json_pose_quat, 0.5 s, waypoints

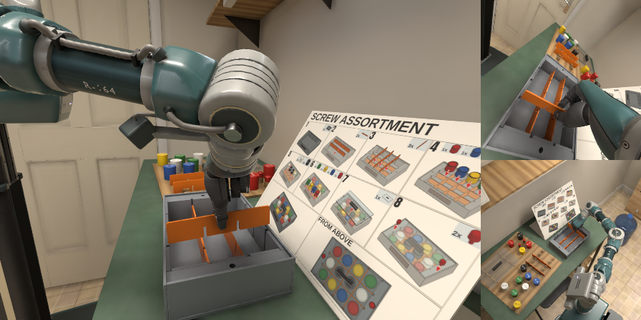R 404 -561 976, 8 5 -100, 21 97 7, 0, tips 15 40 124, 16 53 125, 7 45 63, -10 43 56, -22 41 51. Base. Camera 284 -881 1162, 42 88 -25, 91 -42 3
{"arm": {"position": [0.404, -0.561, 0.976], "rotation": [0.036, 0.108, 0.993, 0.031], "gripper": 0.000, "thumb": [0.015, 0.040, 0.124], "index": [0.016, 0.053, 0.125], "middle": [0.007, 0.045, 0.063], "ring": [-0.010, 0.043, 0.056], "little": [-0.022, 0.041, 0.051]}, "base": [0.000, 0.000, 0.000]}

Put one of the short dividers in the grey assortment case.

{"arm": {"position": [0.401, -0.560, 0.967], "rotation": [0.037, 0.115, 0.992, 0.033], "thumb": [0.016, 0.048, 0.121], "index": [0.018, 0.046, 0.123], "little": [-0.021, 0.041, 0.052]}}
